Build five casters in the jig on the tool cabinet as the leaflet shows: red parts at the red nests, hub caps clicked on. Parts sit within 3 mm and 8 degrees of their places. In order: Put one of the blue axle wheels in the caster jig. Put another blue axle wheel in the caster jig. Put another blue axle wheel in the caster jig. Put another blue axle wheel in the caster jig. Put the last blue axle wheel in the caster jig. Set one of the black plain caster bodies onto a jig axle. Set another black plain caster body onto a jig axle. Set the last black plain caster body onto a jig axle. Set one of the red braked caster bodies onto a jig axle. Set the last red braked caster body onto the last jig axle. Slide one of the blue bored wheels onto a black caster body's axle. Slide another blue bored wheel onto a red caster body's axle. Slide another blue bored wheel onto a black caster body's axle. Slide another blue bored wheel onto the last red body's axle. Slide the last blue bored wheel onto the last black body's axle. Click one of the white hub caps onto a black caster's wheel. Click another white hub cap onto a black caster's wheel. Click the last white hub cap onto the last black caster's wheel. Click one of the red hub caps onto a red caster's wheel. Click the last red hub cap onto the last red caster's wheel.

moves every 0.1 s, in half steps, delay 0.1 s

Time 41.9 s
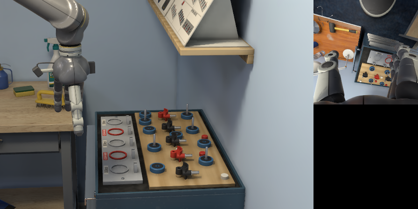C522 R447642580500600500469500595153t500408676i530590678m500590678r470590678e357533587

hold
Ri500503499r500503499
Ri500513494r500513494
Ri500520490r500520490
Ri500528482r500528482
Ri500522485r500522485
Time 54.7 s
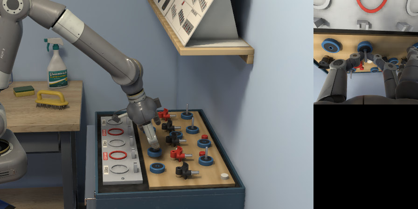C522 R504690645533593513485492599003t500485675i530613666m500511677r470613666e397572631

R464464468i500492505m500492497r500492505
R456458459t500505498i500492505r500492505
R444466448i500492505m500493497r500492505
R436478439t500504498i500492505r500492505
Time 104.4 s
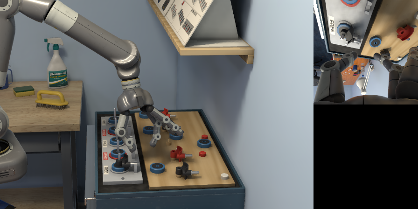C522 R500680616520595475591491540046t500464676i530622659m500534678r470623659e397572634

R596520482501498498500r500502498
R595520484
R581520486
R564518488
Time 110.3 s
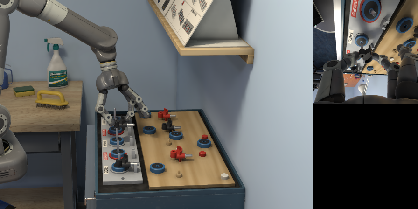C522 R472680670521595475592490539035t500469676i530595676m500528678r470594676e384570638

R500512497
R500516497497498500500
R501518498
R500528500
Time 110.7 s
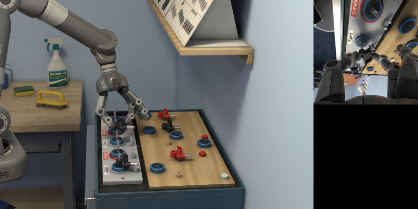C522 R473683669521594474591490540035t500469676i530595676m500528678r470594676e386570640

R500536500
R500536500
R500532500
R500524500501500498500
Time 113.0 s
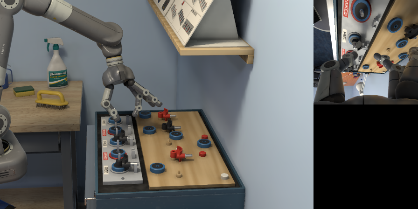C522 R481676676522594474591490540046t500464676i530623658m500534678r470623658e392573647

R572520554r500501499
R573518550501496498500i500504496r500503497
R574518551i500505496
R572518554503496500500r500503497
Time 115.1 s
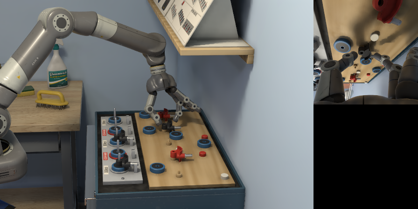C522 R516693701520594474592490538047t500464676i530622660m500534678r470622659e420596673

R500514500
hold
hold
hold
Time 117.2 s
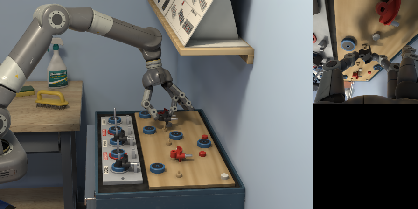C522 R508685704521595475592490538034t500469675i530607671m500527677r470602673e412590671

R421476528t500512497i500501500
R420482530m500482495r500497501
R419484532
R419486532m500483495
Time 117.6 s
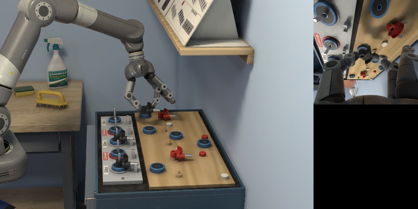C522 R491680710521594475592489538034t500469675i530607671m500527678r470596676e401584668

R417488530
R423494530499498502500t500511497m500484495
R434502525t500510497
R451506518m500485495
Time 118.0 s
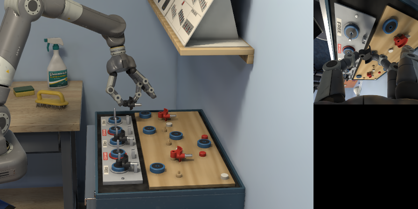C522 R473678717522594475591489539034t500469675i530607671m500527678r470595676e393580666

R468506513
R480506507t500509498
R489504504
R496502502m500486496
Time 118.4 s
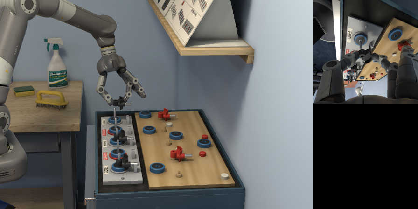C522 R467679719521594475592490539035t500469675i530607671m500527678r470595676e392580666

Rt500510497
R498500499
hold
hold
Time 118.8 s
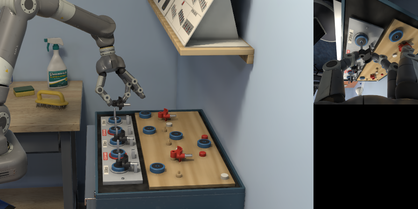C522 R466679719521594475592490539035t500469676i530607671m500527678r470595676e391579666

hold
R500506500
R500514500498500499500
R500518500
R500520500
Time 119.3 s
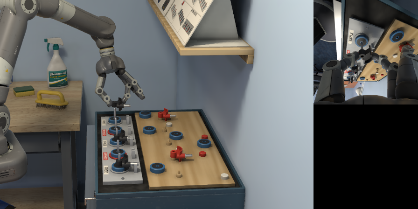C522 R466681719521594474592490539035t500469675i530607671m500527678r470595676e392580667

R501526498
R500536500
R500538500
R498534499
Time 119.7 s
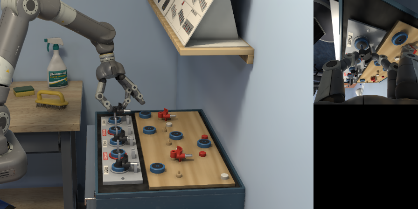C522 R466688719521594474592490539035t500469675i530607671m500527678r470595676e393582670

R500524500
R500518500
hold
R500502500500500500500
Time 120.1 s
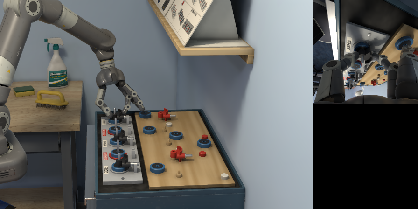C522 R466693719521594474592490539035t500470675i530607671m500527678r470595676e394583671

hold
hold
Rt500505499m500493498
R500500500t500499500i500501500m500499500
R500498500t500498500m500501500
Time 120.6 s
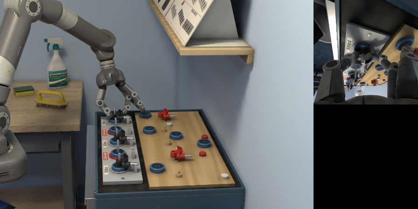C522 R466693719521594474592490539035t500470675i530607671m500528678r470595676e394583671

R500494500t500497500m500502500
R500482497t500496500i500501500m500503500
R501468498t500496500i500498501m500504500
R504454501t500498500i500503498m500504500r500505497
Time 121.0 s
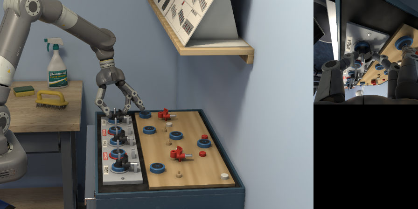C522 R466690719521594474592490539041t500466675i530608670m500531678r470595676e393582669

R510446503t500499500i500507495r500516492
R525444506i500513491r500517491
R544452511500498500500i500510493r500520487
R568480516i500512490r500514490
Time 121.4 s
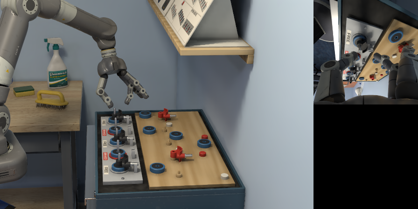C522 R470678720522594475591490539046t500465675i530613667m500534678r470610669e394581669

R586510519500496500500i500509492r500512491
R593524522t500499501i500509492r500507494
R593524522500496500500i500509492
R592522521503496500500t500499500r500502498
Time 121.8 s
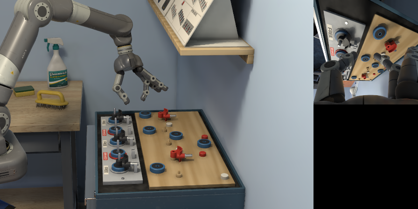C522 R489680725522594474591490541047t500464676i530619662m500534678r470622659e406592677

R589524522503496500500i500505496r500504496
R578522519501496498500
R564520515501496498500
R543514510r500503497
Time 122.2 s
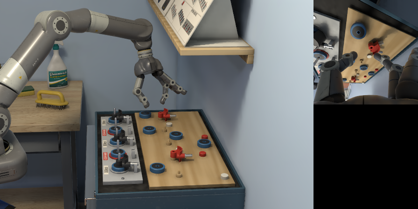C522 R507685729522595475590491544047t500464676i530625657m500534678r470622660e419604683

R526510505
R513506502
hold
Rr500503497
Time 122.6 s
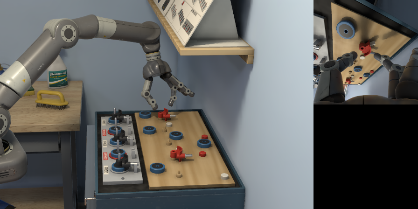C522 R512687731522595476589491544047t500464676i530625657m500534678r470621660e421608684

hold
hold
R500512500500508500500r500503497
R500526500500514500500
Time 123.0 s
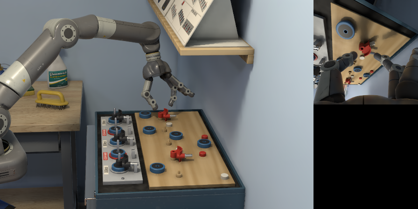C522 R512687731522595476589490544047t500464676i530625657m500534678r470620661e422608685

R503534500500510500500r500503497
R502532501r500503497
R500522500r500506494
R498512499
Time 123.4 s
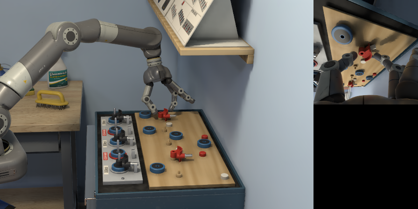C522 R512694731521595475592490538047t500464676i530625657m500534678r470618663e423611686

Rr500507494
R500500500
Rr500503497
Rr500503497
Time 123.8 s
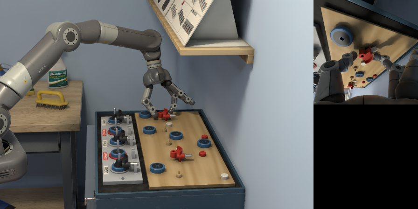C522 R512695731521595475592490538047t500464676i530625657m500534678r470622659e423611686

Rt500504500m500495499
Rm500494499
Rt500504500
Rt500504500m500496500
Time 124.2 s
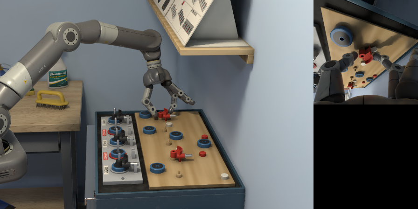C522 R512695731521595475592490538041t500466676i530625657m500530678r470621660e423611686

Rt500504500
Rt500504499i500499501m500494498r500503497
Rt500512497i500495504m500481494r500500499
Rt500519494i500493506m500470488r500496503
Rt500518494i500493506m500473490r500494505
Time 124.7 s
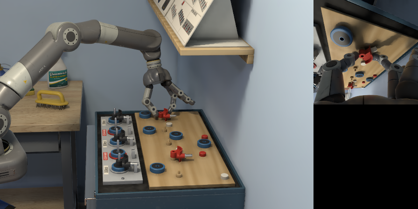C522 R512695731521595475592490538035t500469676i530622659m500527677r470618662e423611686

R500492500t500518494i500492506m500474491r500494504
R500484500t500516495i500492506m500477492r500496503
R500474500t500515496i500492506m500478493r500496502
R497470498t500514496i500492505m500479493r500494503
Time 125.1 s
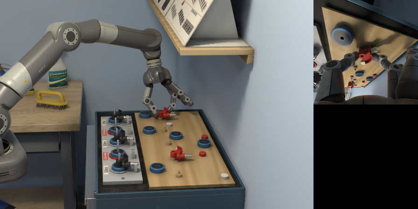C522 R512693731521595475592490538034t500469675i530613666m500526677r470611668e422610686

R485468486t500513496i500492505m500480493r500496502
R469468474i500493504m500481494r500493504
R451466458i500492504r500492504
R437468448t500512496m500482494
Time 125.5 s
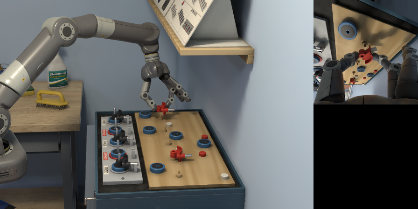C522 R507686727521595475592490538034t500469675i530605672m500527677r470604672e416600681

R430472443t500512497i500494503r500495503
R430478443i500494503r500495502
R430482440
R430484440499500502500
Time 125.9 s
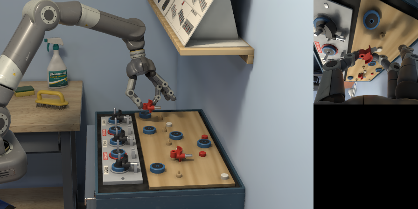C522 R492680714521595476592489539034t500469676i530597675m500527677r470596676e403585669

R430486440
R432490441
R438498449t500511497m500483495
R450504457
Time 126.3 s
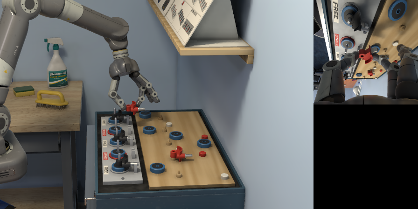C522 R477678701522595476591489539034t500469676i530595676m500527677r470594676e392575656

R466506469
R477506480
R486506489
R494504495m500484495
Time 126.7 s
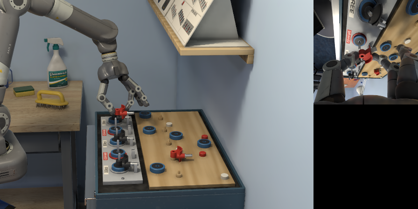C522 R470679695521595475592490539034t500469676i530595676m500527678r470594676e388573651

R497502498
hold
hold
hold
hold
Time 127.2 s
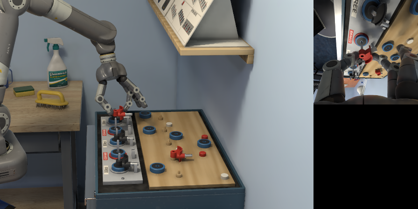C522 R469679694521595475592490539035t500469676i530595676m500527678r470594676e388573651

R500506500498498499500
R500512500
R500516500
R501518498
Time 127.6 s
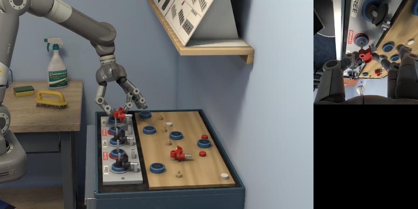C522 R469682695522594475591490540035t500469676i530595676m500527678r470594676e389573652

R501528498
R500536500
R500538500
R500534500
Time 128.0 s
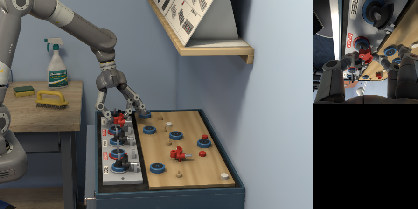C522 R470689694521594474591490540035t500469676i530595676m500527678r470594676e391575655

R500524500
R500516500
R500508500
hold
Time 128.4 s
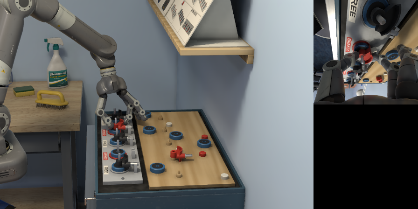C522 R470693694521594475591490540034t500469675i530595676m500527678r470594676e392575657

hold
Rt500505499m500491498
R500500500t500499500m500499500
R500498500t500498500m500501500
R501492498t500497500m500503500
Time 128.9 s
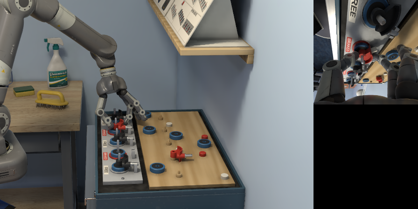C522 R470693695521594475591490540037t500468676i530595676m500528678r470594676e392575656

R501482498t500496500m500503500
R501470498m500503500
R509460492t500498500i500508496m500503500r500509496
R520458480i500517491m500503500r500517491
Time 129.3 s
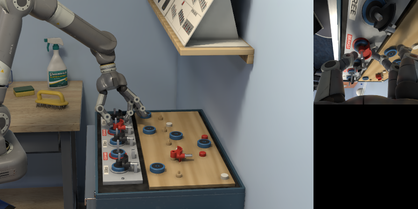C522 R470687694522594475591490540044t500465676i530596676m500532678r470596676e390574654

R541472458i500523486r500517491
R560488440i500519487r500516489
R568496433t500499500r500515489
R569498432500498500500i500508493r500512491
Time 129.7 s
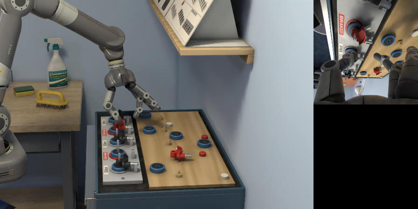C522 R482683682521594475591490540046t500464676i530619662m500534678r470616664e393574651

R568498433i500505495r500508494
R568498433
R568500433i500502498r500501499
R567500430
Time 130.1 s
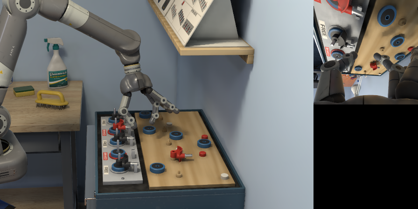C522 R497682667521594475591491540047t500464676i530624657m500534678r470624658e400576650

R569500432501498498500
R566502432
R566504432
R566506435e543520502
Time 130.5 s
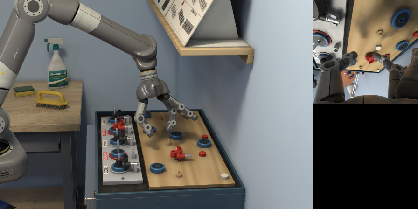C522 R512683652521595475591490541047t500464676i530624657m500534678r470625657e409579649

R558512443
R545516456500498500500
R529514472
R516510482
